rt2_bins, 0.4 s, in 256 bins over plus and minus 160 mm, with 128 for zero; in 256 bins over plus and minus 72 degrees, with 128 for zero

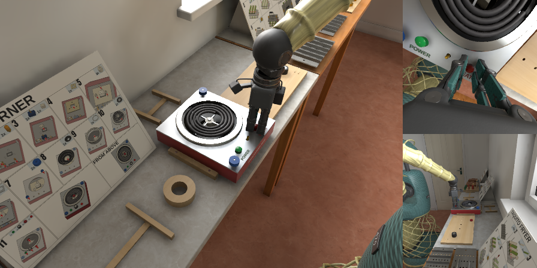R 545 -173 75, 0 0 -100, 26 -97 0, 21. Camera 355 396 664, 37 -57 -74, -83 -56 1

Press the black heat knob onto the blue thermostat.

0 133 104 160 128 129 132 202
